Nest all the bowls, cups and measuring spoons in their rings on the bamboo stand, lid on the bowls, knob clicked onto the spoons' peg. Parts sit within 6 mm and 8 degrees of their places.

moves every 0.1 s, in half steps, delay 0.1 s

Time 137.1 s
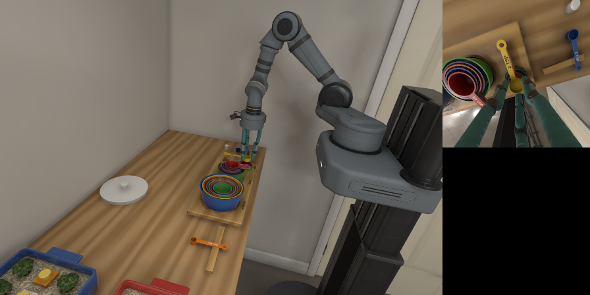C527 R542634498501600500482500598035e558504490

R500512500
R500512500
R500510500
R500510500
R502512499
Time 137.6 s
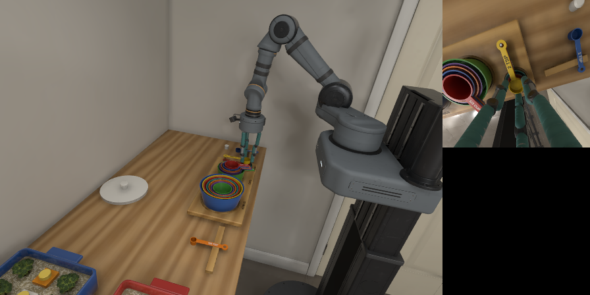C527 R542637498500600500482500598035e556506491

R500512500
R500510500
R500506500
hold
hold
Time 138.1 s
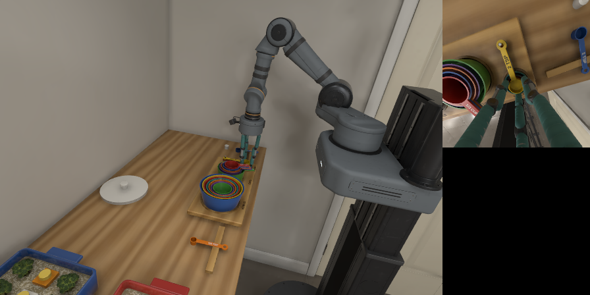C527 R542639498501600500482500598035e555508491

R500500500500502500513
R500498500
hold
hold
hold
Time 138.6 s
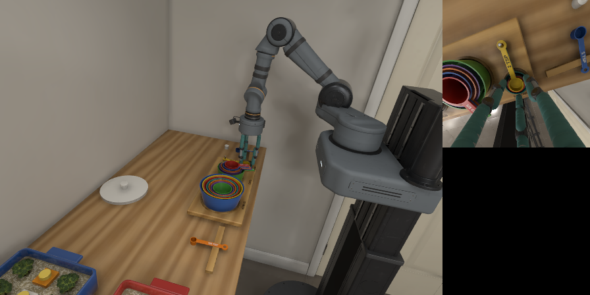C527 R542639498501600500483500598048e555508491

hold
hold
R501484502500492500500
R499470504500482500500
R499464519500462500500
R497466534500440500500
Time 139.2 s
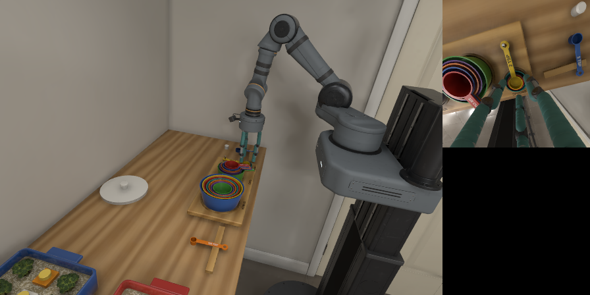C527 R542634500500600500468500595048e558504491

R496474547500424500500
R495484551498416501500
R495492551498412501500
R494496549500412500500
R495498545500412500500
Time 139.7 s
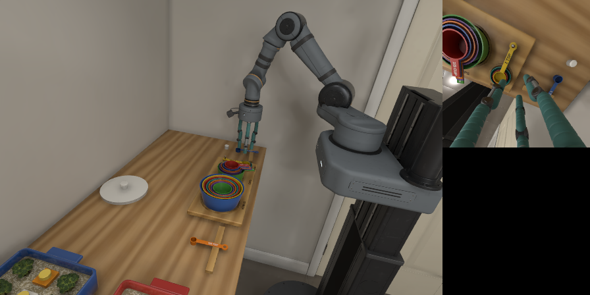C527 R541629513501600500411501545048e564504497

R495498543501410502500
R495500543501410502500
R497500544500412500500
R495502543500412500500e511518520
R495504543500410500500
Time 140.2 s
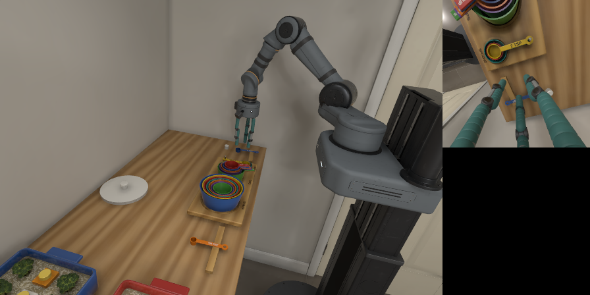C527 R540629525501600500407501464048e566507503

R497504542500410500500
R495504543501412502500
R493508543501412502500
R496512547500412500497
R496520547500412500500
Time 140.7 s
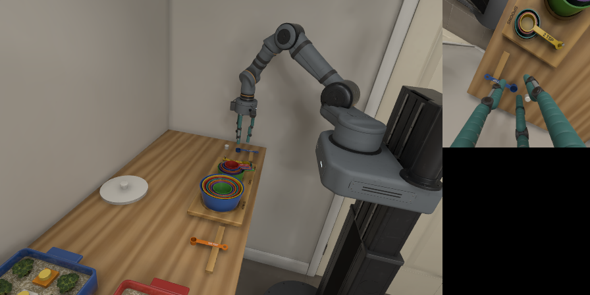C527 R539631537501600500465500406047e566513510

R495526545500414500500
R497534534501422502500
R496540524501434502500
R500536515500454500500
R500526506500472500500
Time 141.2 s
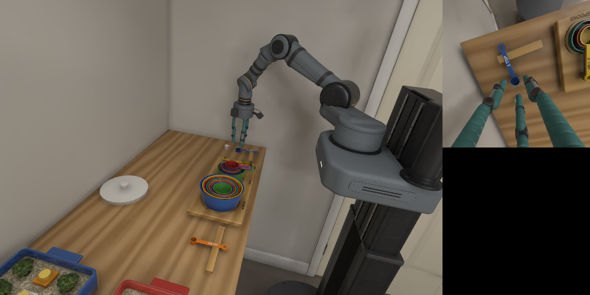C527 R538640545501600500529499404045e565523516

R498512501502486501500
R500502500
hold
hold
hold
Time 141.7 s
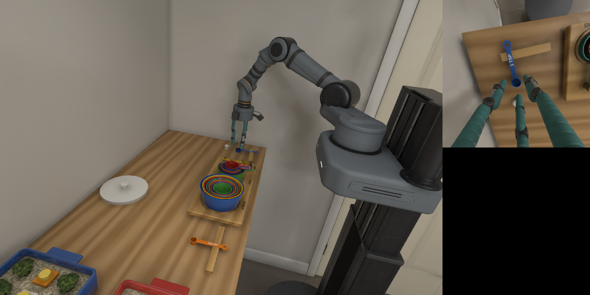C527 R538642545500600501535501406045e564524516

hold
hold
R501512502
R499524502
R499526502
R500520500500500500477
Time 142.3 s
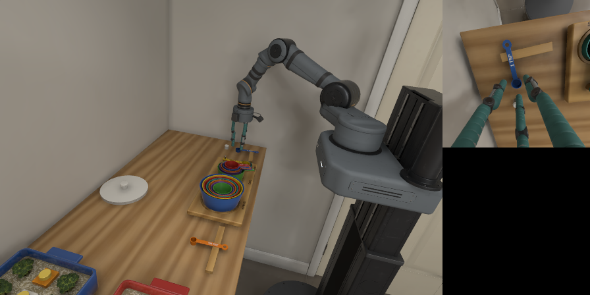C527 R538645545500600500535500406045e563527517

R500510500
R500504500
R500502500
hold
hold
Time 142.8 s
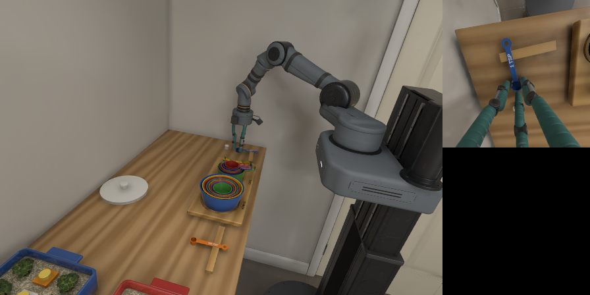C527 R538647546500600501535500406027e563528517

hold
R500500500500500500494
hold
hold
hold
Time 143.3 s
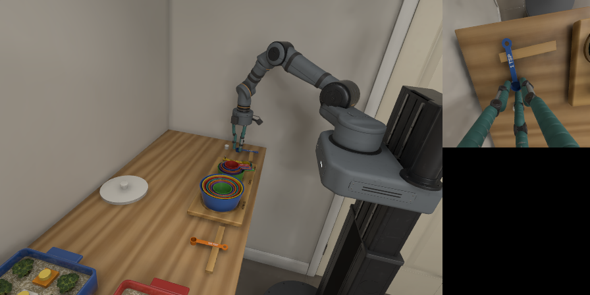C527 R538647546500600501535500406026e563528517

hold
R500482500500502500500
R500462500500510500500
R501446498499534498500
R500438494499558498500e516460481
R499436490499574498500
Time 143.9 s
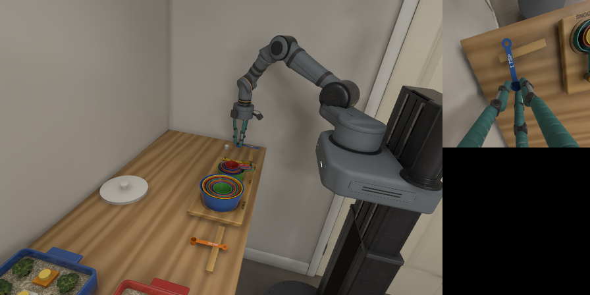C527 R538637545501600501511501401026e566520515

R503440487499582498500
R503450479499586498500
R503458472499586498500
R503466466499586498500
R506476459499586498500
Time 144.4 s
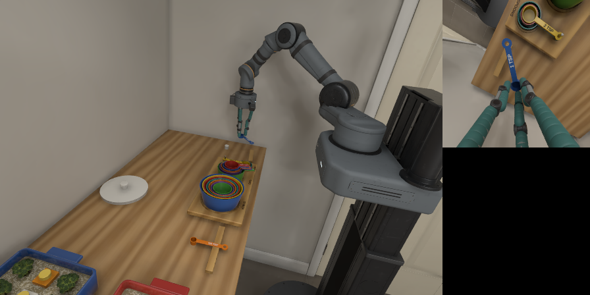C527 R539623539501600500436501423026e568509508

R507486457501586498500
R507492455501586498500
R505498455502586499500
R505502455502586499500
R506504453499586498500
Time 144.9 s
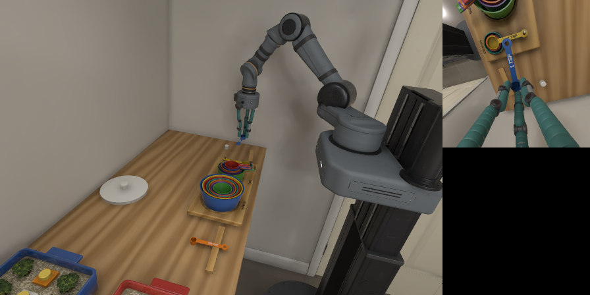C527 R540621527502600501400502493026e568503501

R506506453499586498500e499490480
R508510452501586498500e499494480
R510512450501586498500
R507514448501586498500
R507518447501584498500
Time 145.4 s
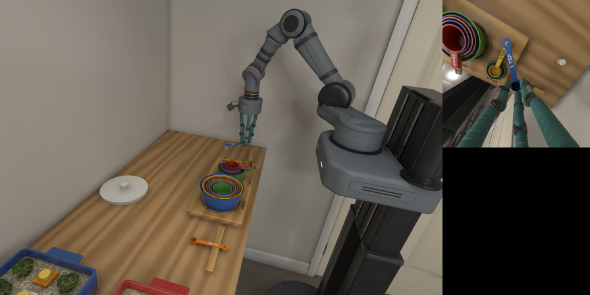C527 R542624513503600499426502567026e566501495

R507522448501574498500
R507524455504562499500
R504524470502544499500
R502520485500528500500
R502512493
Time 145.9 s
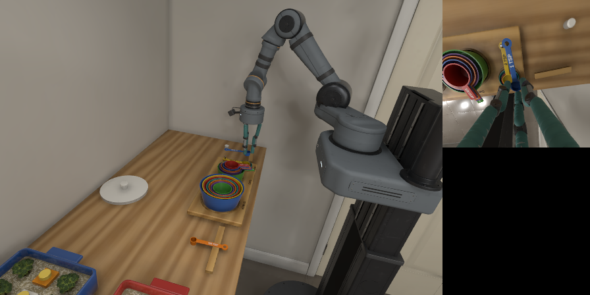C527 R543630503503600500468502595026e560502492

R502504499500504500500
R500500500
hold
hold
hold
hold
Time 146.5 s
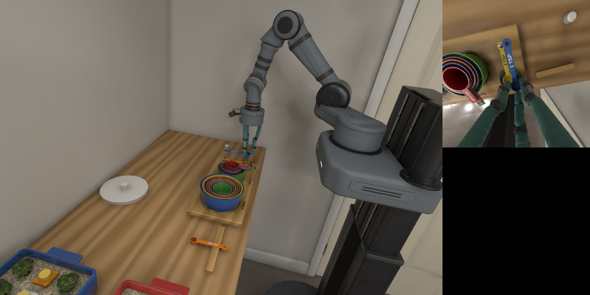C527 R543631503503600499470502595026e560502492

R499500498
R498502494
R497502490
R497502488
R497504488
R497504490
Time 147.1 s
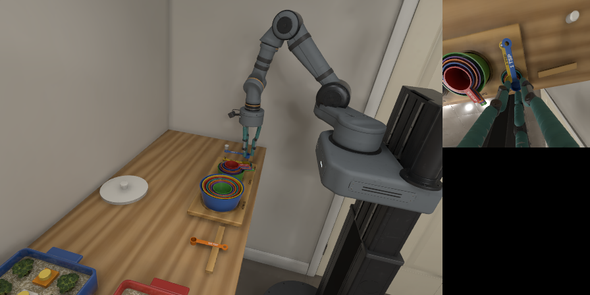C527 R543631501503600499470501595026e559503491

R497504490
R499504490
R500508492
R499510496
R498510499
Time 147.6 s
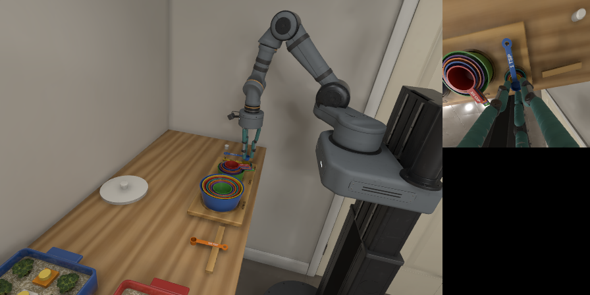C527 R542633498503600499470502595026e557504490

R498510499
R499512498
R500512500
R500510500
R502510499
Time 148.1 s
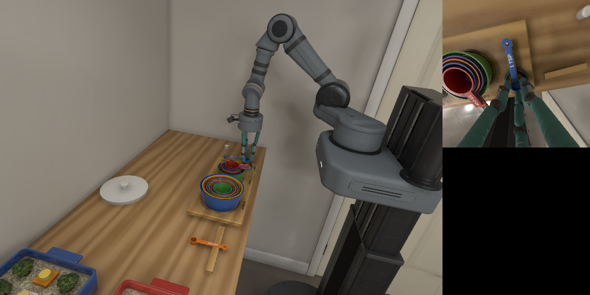C527 R542636498503600499470502595026e555506491

R502512499
R501512502
R500508500
R500504500
hold
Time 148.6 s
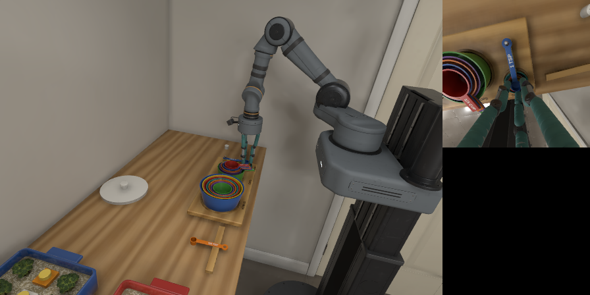C527 R542639498503600499470502595026e553508491

hold
R500498500500500500513
R500496500
hold
R500500500
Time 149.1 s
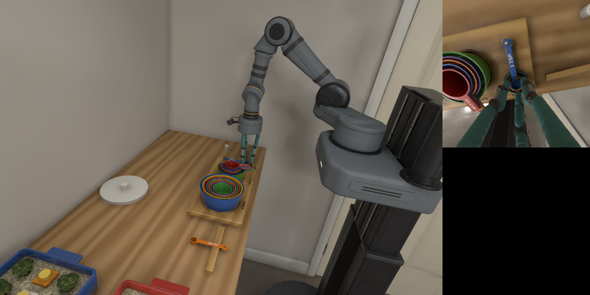C527 R542638498503600499470502595037e553508491

hold
hold
hold
R499480498500496500500
R498460492500490500500
R489444474500476500500
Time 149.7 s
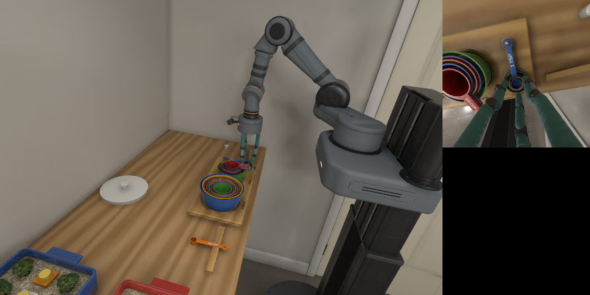C527 R542635498503600499468502595039e556504489

R479440452498462501500
R468450428498450501500
R462464411498440499500
R460476403498432499500
R460484403496430501500e486496438
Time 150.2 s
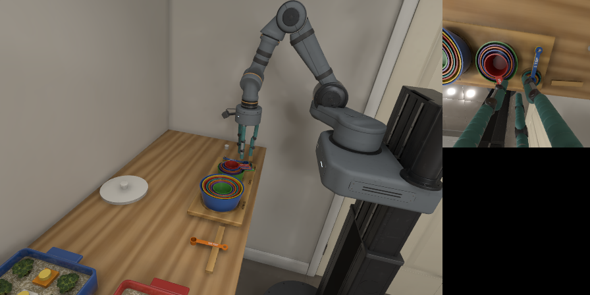C527 R534622480503600500431502572039e556495473

R461488407496428501500
R464492410496426501500
R462496413496424501500
R460498413496424501500
R462498413496424501500
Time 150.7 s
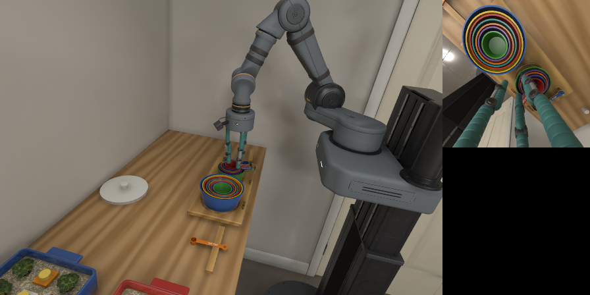C527 R524620455502600500401502510039e550495456

R465500414496424501500
R465502416498422501500
R463504415498422501500
R463506415496424501500
R463508415497424503500
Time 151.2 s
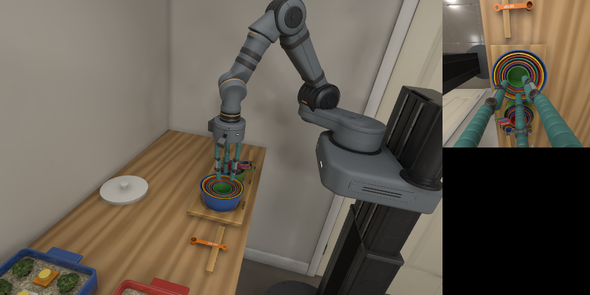C527 R514620431502600501420502440039e543499441

R464510412497424503500
R462512411498424501500
R459518409498428501500
R461526409498430501500
R462536411499432502500
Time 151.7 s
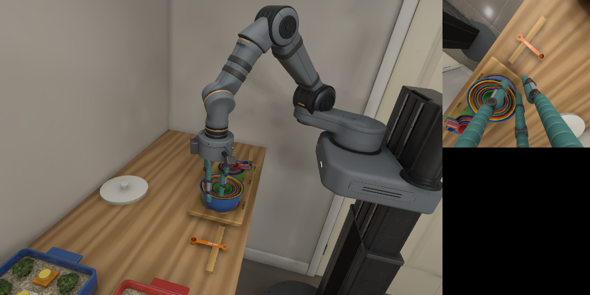C527 R503624407502600501478501403039e534506423

R465548416499438502500
R473562437499448502500
R481566460498460501500
R489554482498474501500
R497538495497486503500
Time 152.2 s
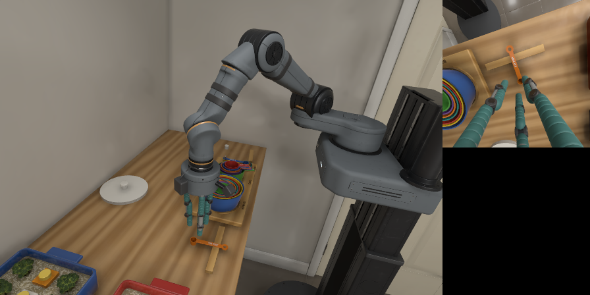C527 R496639390502600501527501404039e526521409

R500518500497494503500
hold
R500500500500500500500
hold
hold
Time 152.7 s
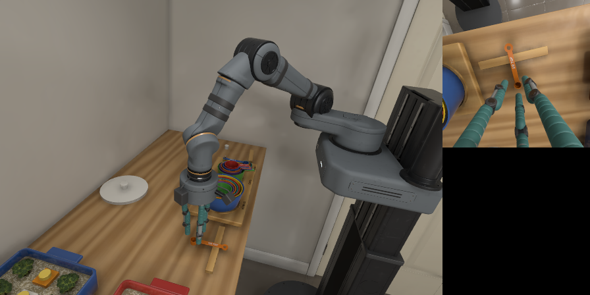C527 R496643389501600500531500405039e525522409

hold
hold
R492512500
R483522498500498500500
R487524499
R496520499500498500476
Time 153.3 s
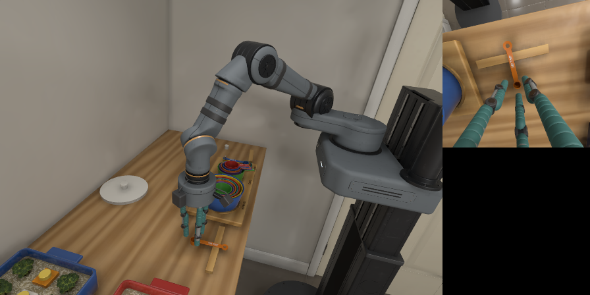C527 R494646389501600500532500405039e523526408

R500514500
R500506500
hold
hold
hold
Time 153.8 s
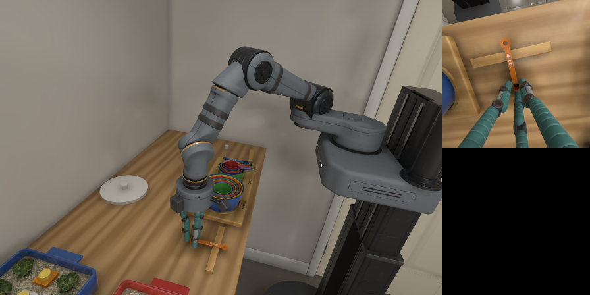C527 R493648389501600500532500405020e522527408

hold
R500500500501500502493
R500500500500500500504e506506507
R500500500500500500500e503502503
Re500502500
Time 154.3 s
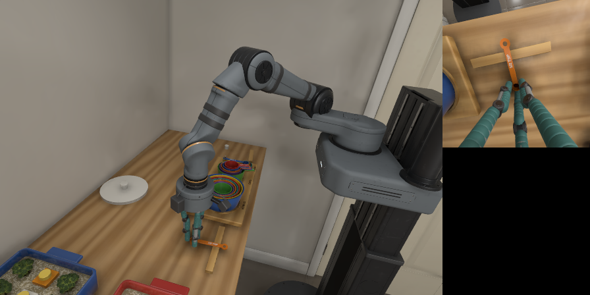C527 R493648389501600501532500405019e523528408

hold
hold
hold
R500480500500502500500
R501456502500508500500
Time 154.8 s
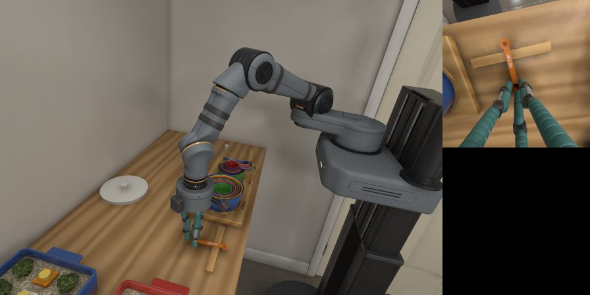C527 R493648389500600500532500405019e524526409

R504428507500522500500
R510410516500538500500
R517406535501552498500
R525414555501562498500
R532432574501568498500
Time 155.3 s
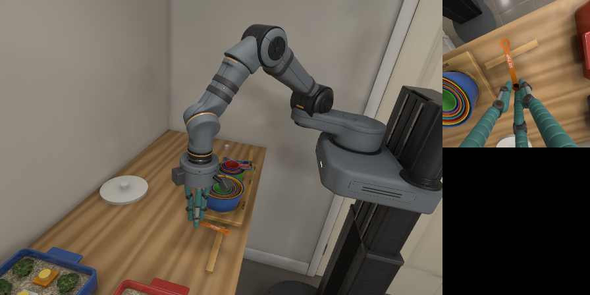C527 R496627395500600500500500400019e532509419

R539452585501572498500
R540468589501574498500
R540478589502576499500
R540488589501578498500
R540492589501578498500
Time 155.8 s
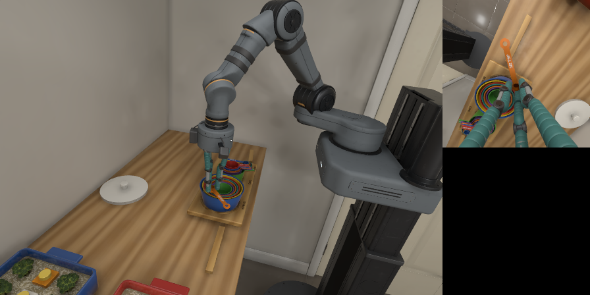C527 R506616418500600500436500423019e543497436

R540496587502578499500
R540500587502578499500
R539502585501580498500
R539502585501580498500
R539506585504578499500e530496552
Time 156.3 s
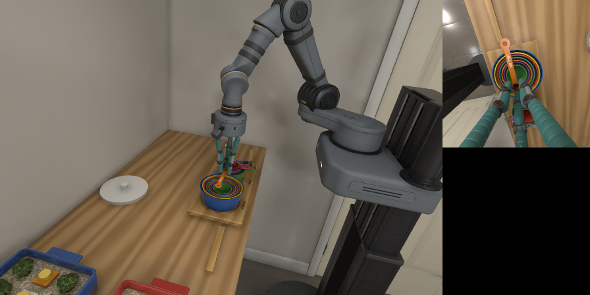C527 R517615441501600499401501488019e551493451

R540508587504578499500e528498552
R542508588502578499500
R540510589502576499500
R541514591502574499500
R541518593502572499500
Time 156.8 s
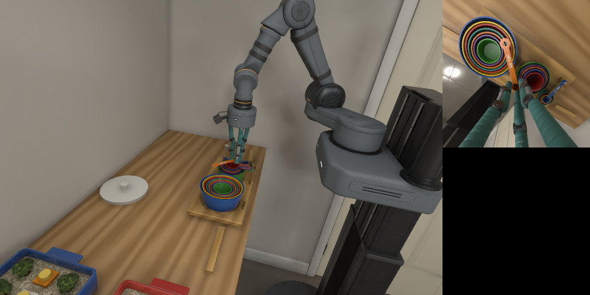C527 R529618466501600500418501558019e558493467

R544522596502568499500
R543528594502562499500
R536538581502552499500
R528544565502542499500
R517540539504528499500
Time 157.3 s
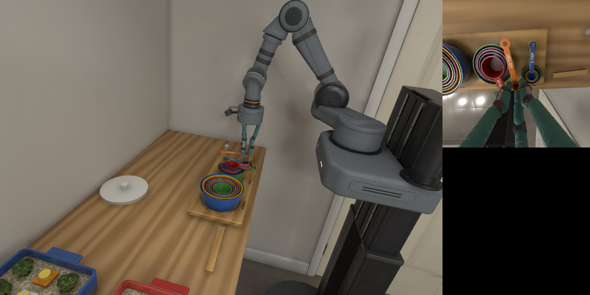C527 R540626490501600499464501593019e559498484

R507532517502514499500
R501516504502506499500
R500504500
hold
hold
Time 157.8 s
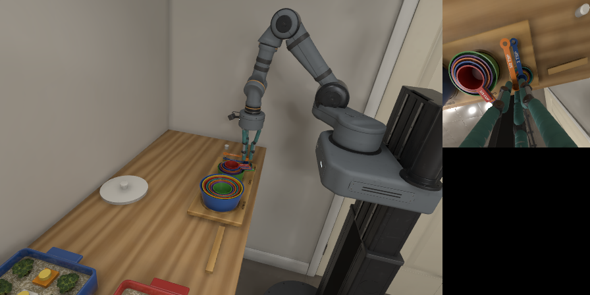C527 R541632493502600500474500597019e556501486

hold
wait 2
R501500502
R502502508
R503502512
R503502512
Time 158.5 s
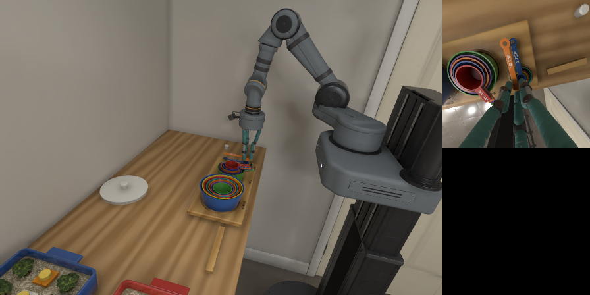C527 R542632495502600500474500597019e557502487

R503504510501500502500
R503506510
R503506510
R503506510
R502508506
